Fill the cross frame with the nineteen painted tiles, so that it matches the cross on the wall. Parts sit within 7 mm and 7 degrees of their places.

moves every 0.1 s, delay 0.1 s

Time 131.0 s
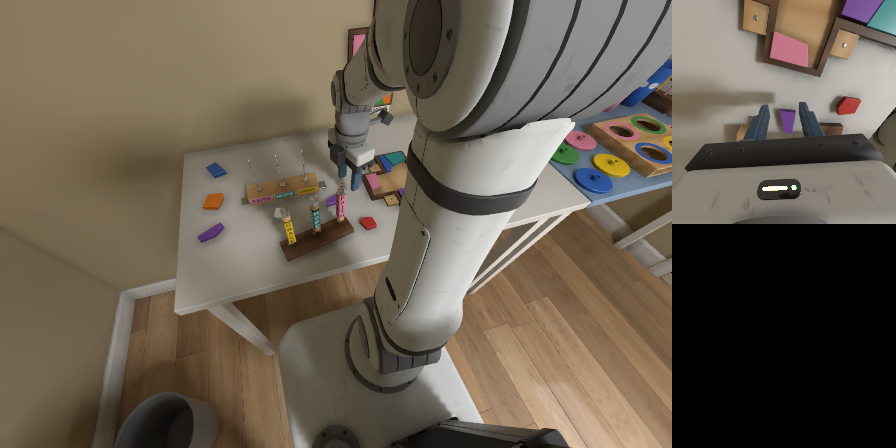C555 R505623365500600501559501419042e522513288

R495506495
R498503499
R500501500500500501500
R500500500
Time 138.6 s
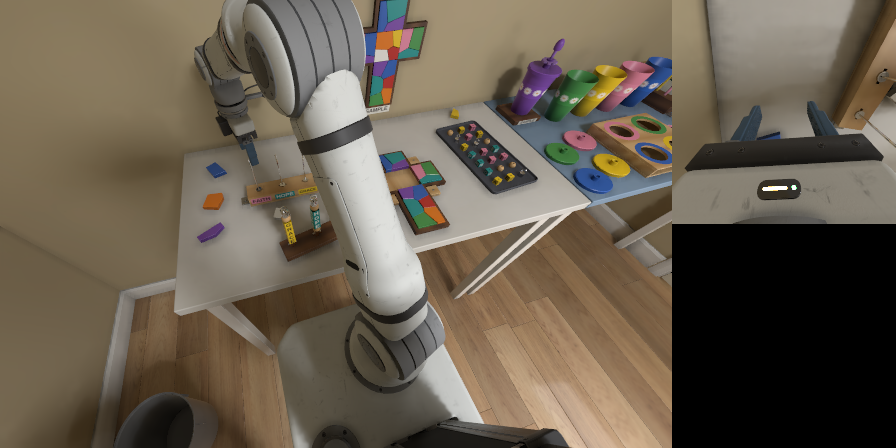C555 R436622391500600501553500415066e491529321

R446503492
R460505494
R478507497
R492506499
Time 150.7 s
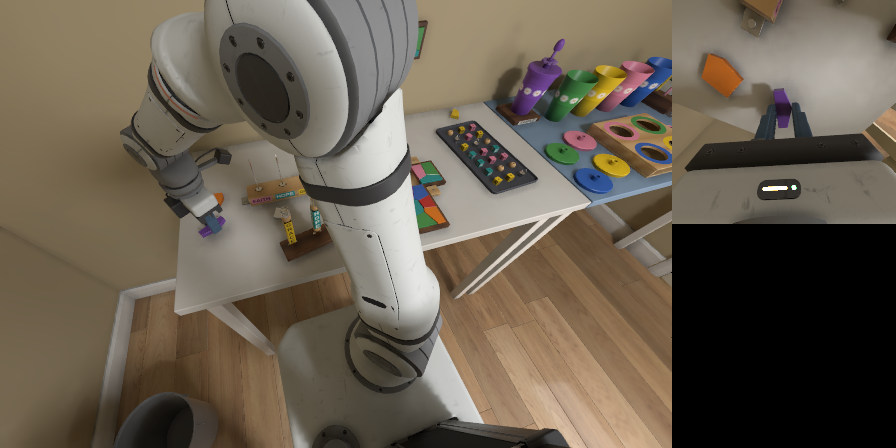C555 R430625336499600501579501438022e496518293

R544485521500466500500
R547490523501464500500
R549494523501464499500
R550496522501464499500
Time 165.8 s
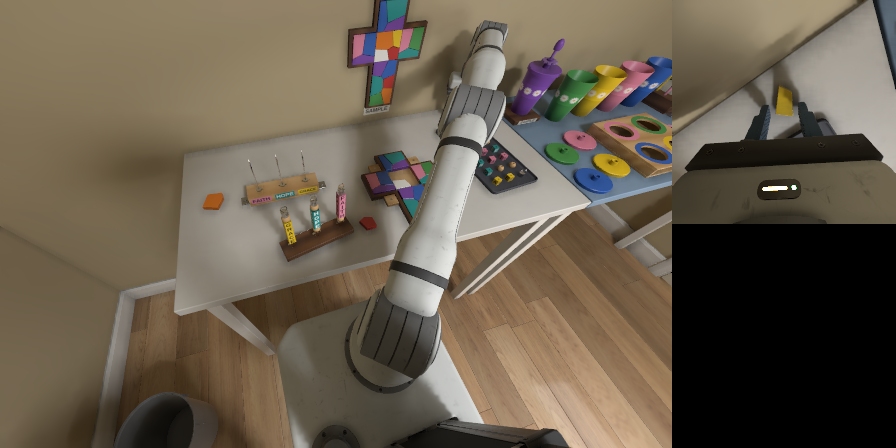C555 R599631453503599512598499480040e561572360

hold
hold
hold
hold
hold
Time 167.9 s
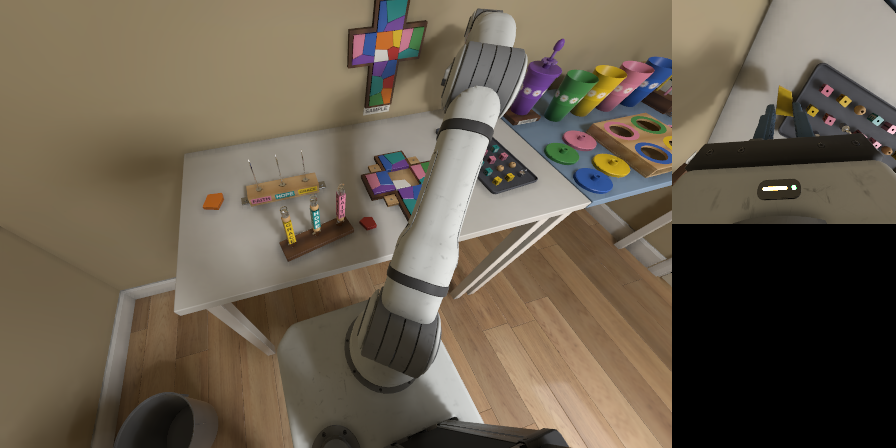C555 R590621440509599510576500435025e552549348

R469498458499542500500
R469499458500542501500
R469500458500542501500
R468500458499542501500
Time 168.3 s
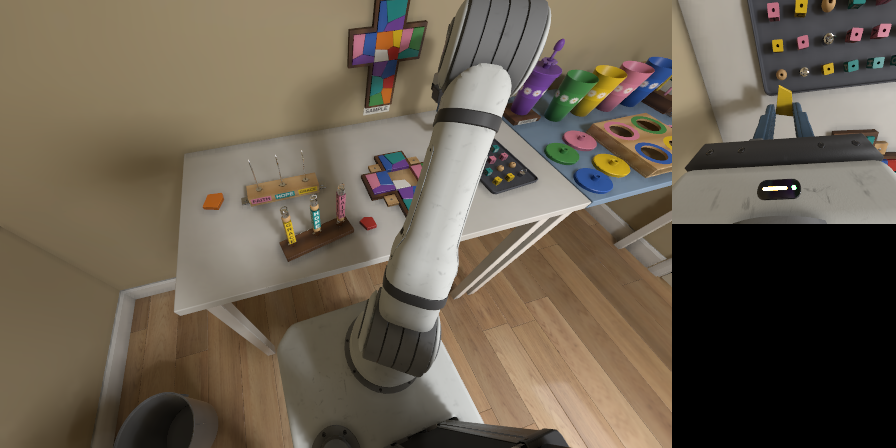C555 R577620422513599504523501403025e543533334

R468500459499541501500
R468500459499541500500
R468501459499542500500
R469502460500541501500
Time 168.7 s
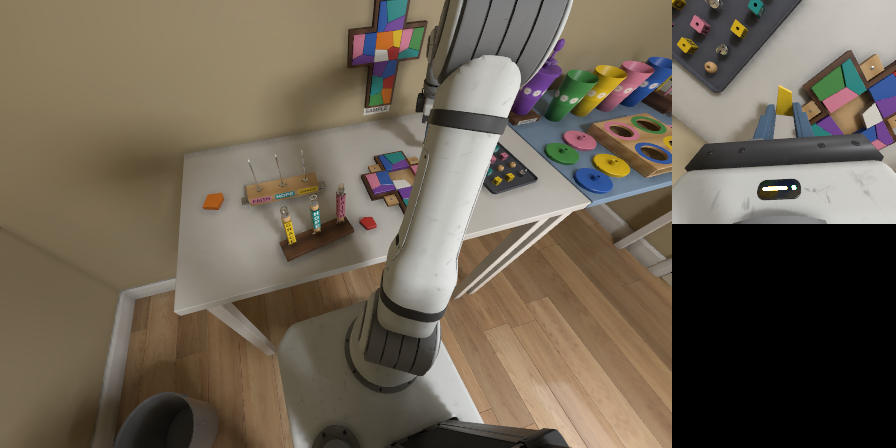C555 R563620404512599496462501407025e536525322

R471505463500538501500
R475509468500533501500
R484511480499522500500
R493510491499512500500
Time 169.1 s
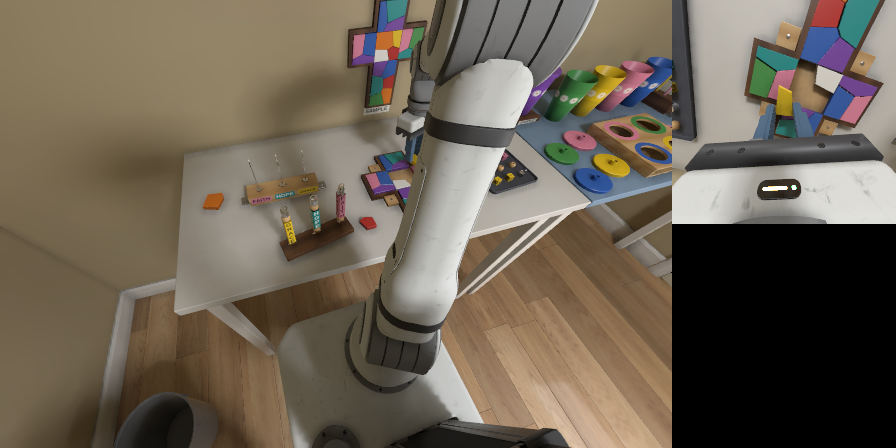C555 R550622388507599491418501442025e531519312

R498506498
hold
hold
hold
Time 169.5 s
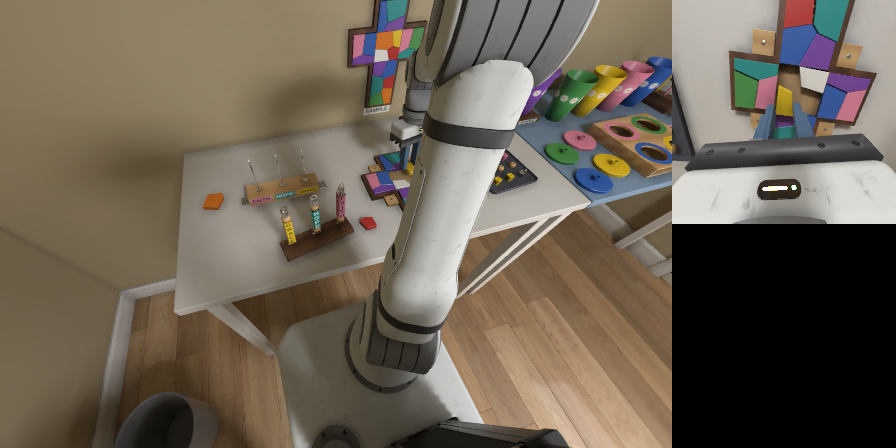C555 R548625385506599490413501451025e531519312

R501503500
R501506500
R500507500
R500506500
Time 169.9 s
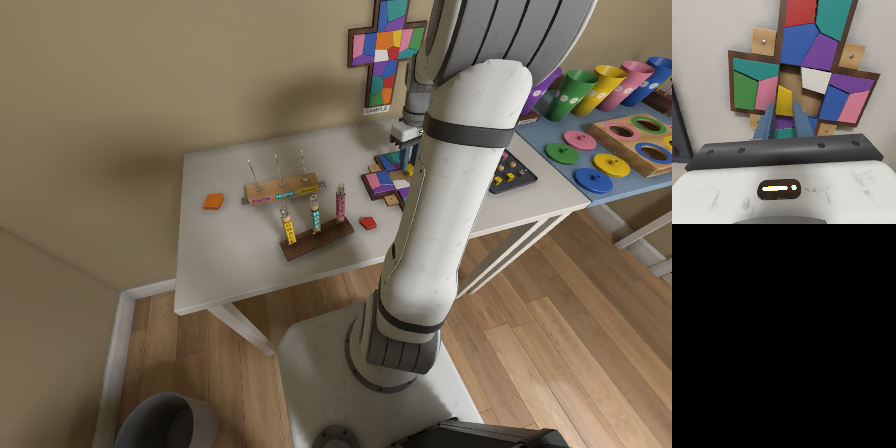C555 R548627385506599490413501451025e531520312

R501504502
R502502503
R502500503
R502500503
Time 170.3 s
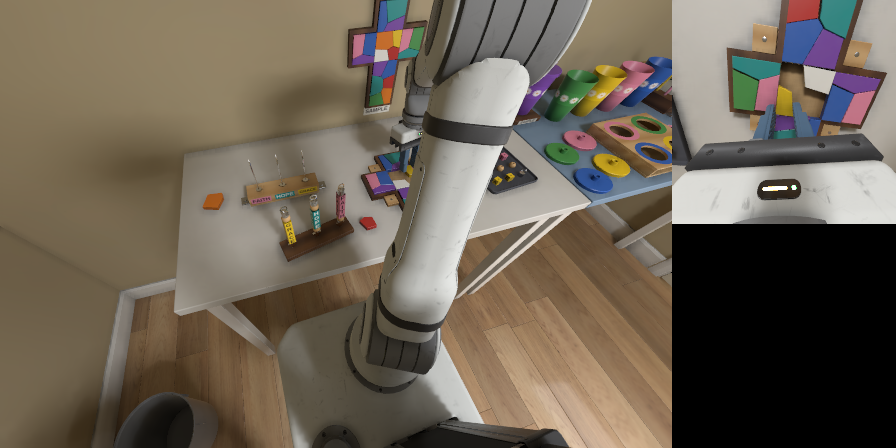C555 R549628386506599490413501451025e531520314

hold
hold
R500500500501500500500
hold
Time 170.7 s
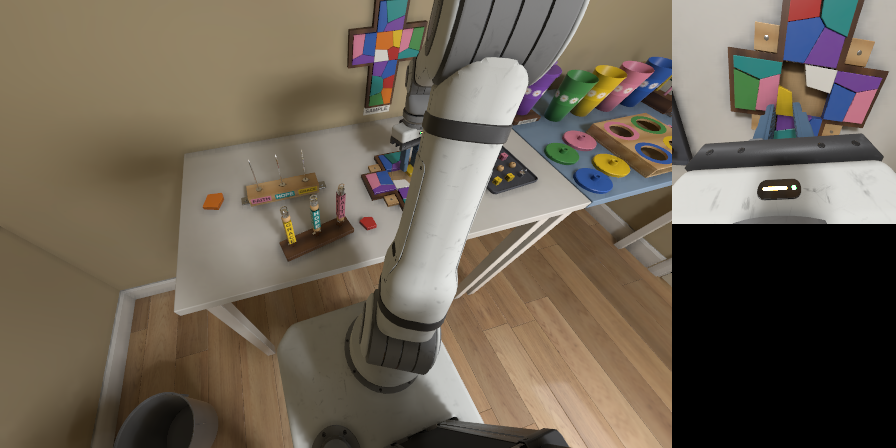C555 R549628387506599490413500451025e532520315

hold
R500499500500500500510
R500499500500500500507
hold
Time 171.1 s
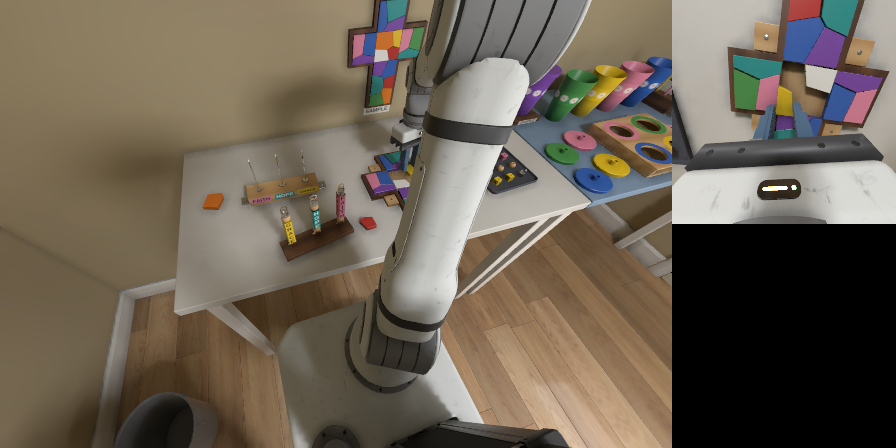C555 R549628386506599490413501451025e532520314

hold
hold
R500495500500499500500
R497489499500497500531
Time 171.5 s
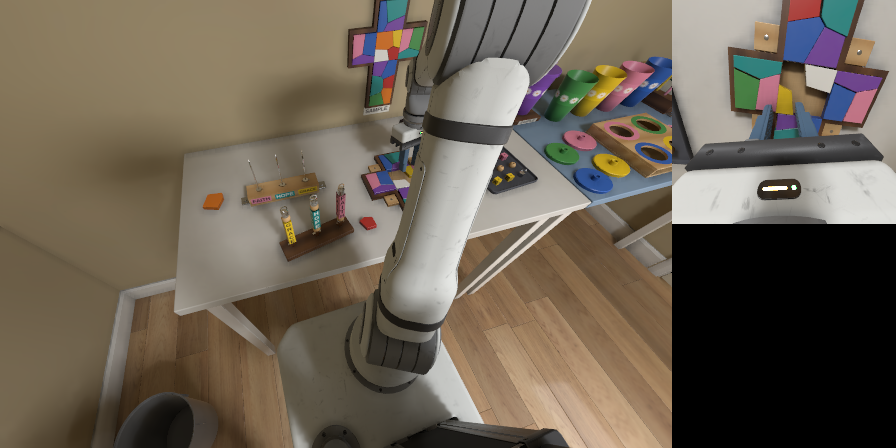C555 R549628386506599490413501451032e532520314

R482482496501491500500
R465478493501483501500
R451481490502477502500
R444488488502474502500
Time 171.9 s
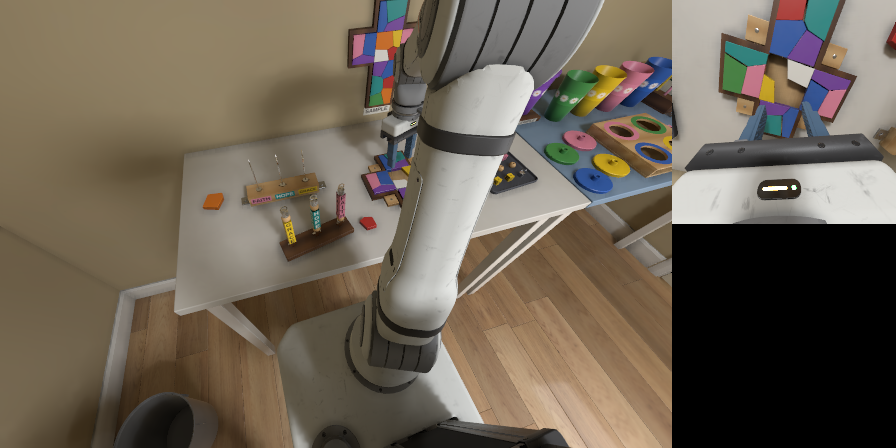C555 R539620385507599493423501436055e528518308

R440493487501472502500
R439495487501472502500
R439497487501473503500
R438497486501473503500
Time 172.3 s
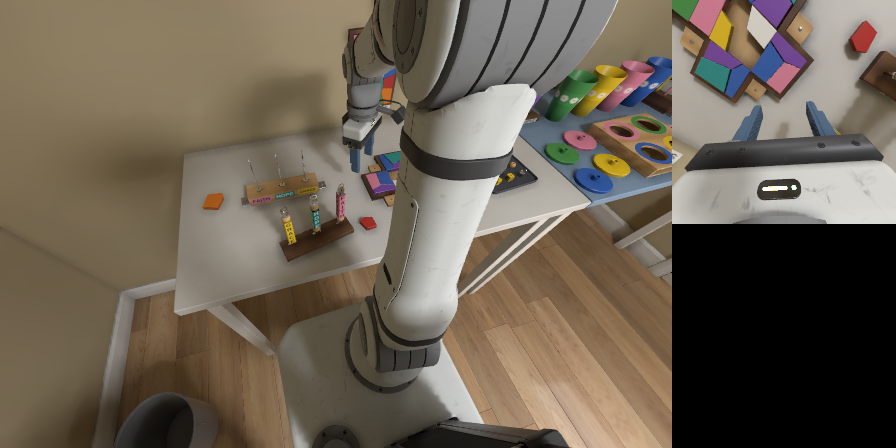C555 R513617379507600498456501410063e522515299

R438497487501472504500
R438497487500472504500
R438497487500473503500
R437497486500475503500
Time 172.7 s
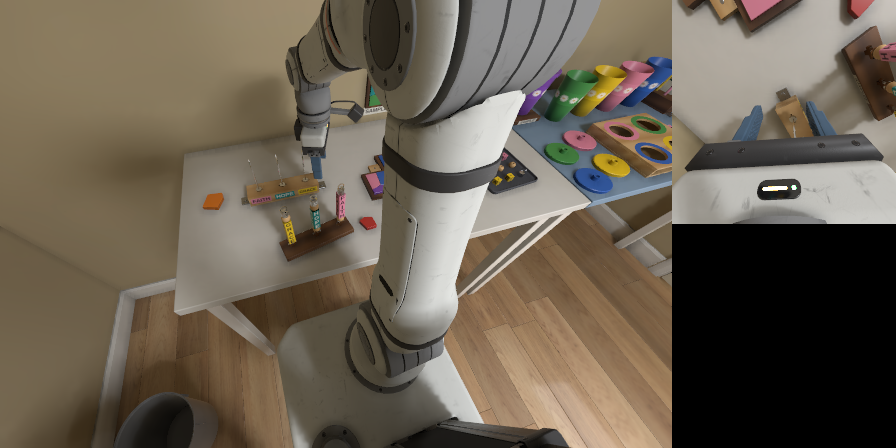C555 R486616373503600501496501400063e517515295

R437497486499482503500
R437497486499491502500
R436499486
R436500486
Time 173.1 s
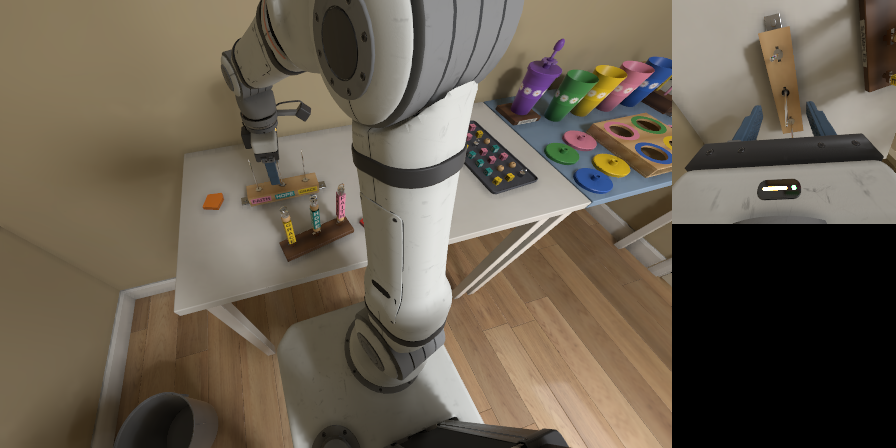C555 R458614366501600501518501402063e510516297

R436503487
R438508487
R446518488
R456525491
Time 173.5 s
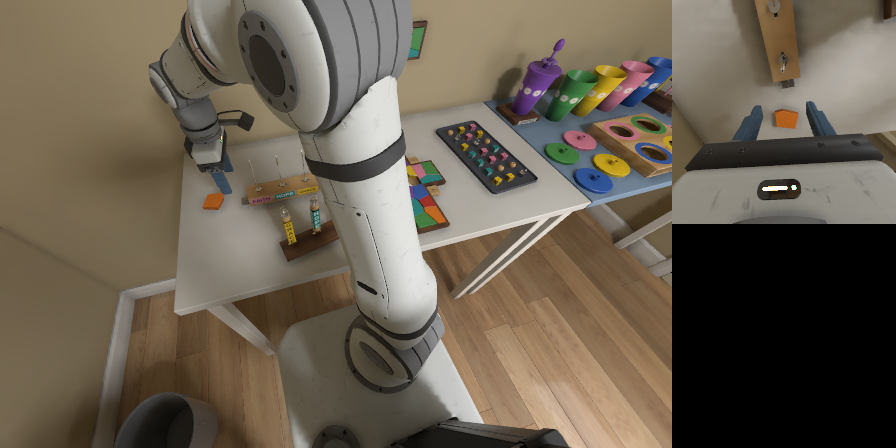C555 R432617360500600501518501402063e497520302

R474523495
R490516498
R499507500
hold
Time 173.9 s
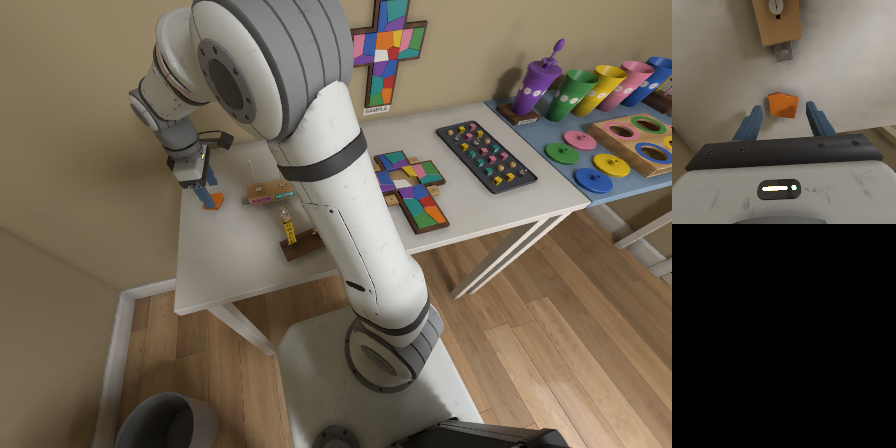C555 R422625358500600501518501402063e487524306

hold
hold
R500507500
R500514500
R500514500
